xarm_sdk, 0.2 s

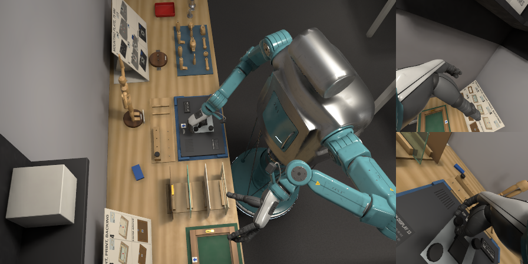R 382 -239 56, -1 0 -100, 100 -9 -1, 13, tips 7 27 125, 28 65 126, 7 45 69. L 510 310 608, 79 -37 -49, -37 -92 11, 96, tips 15 12 123, 21 -106 124, 4 -106 125. Base. Camera 705 472 1591, -19 -40 -90, -92 38 3
right.set_servo_cartesian([382.1, -239.0, 55.5, -179.6, -0.1, 84.8])
right.set_gripper_position(115)
right.move_thumb(7.1, 26.6, 124.9)
right.move_index(27.9, 64.5, 126.0)
right.move_middle(6.9, 44.6, 69.4)
left.set_servo_cartesian([510.0, 310.1, 608.4, 167.5, -59.7, -10.8])
left.set_gripper_position(850)
left.move_thumb(15.2, 12.0, 123.1)
left.move_index(21.2, -105.6, 124.2)
left.move_middle(4.1, -106.2, 125.3)
base.move(0.0, 0.0, 0.0)

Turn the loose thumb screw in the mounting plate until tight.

right.set_servo_cartesian([382.5, -240.9, 55.4, -179.7, 0.1, 84.7])
right.set_gripper_position(0)
right.move_thumb(4.1, 37.7, 123.9)
right.move_index(27.9, 54.5, 125.0)
right.move_middle(6.9, 44.6, 68.7)
left.set_servo_cartesian([510.0, 309.7, 608.5, 167.5, -59.6, -10.8])
